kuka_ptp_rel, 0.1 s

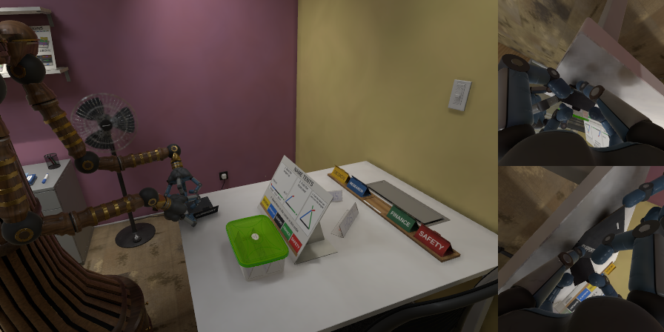R joints -11 -10 -6 98 9 -43 5, 617 -27 18, 64 33 -70, 74 0 67, 16, tips 0 -1 180, 35 0 132, 0 34 132, -34 0 132. L joints -15 10 23 81 36 -94 -110, 608 103 27, 1 -65 -76, 24 74 -63, 15, tips 0 0 179, 35 0 132, 0 -35 132, -34 0 132. Torso joints 453. Base. Camera 469 -1243 814, 32 85 -42, 93 -37 -5

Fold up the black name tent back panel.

R: GRIP(25.4)
L: PTP_REL {A1 0.01, A2 0.01, A3 -0.06, A4 -0.21, A5 -0.04, A6 0.21, A7 -0.31}
L: GRIP(14.4)
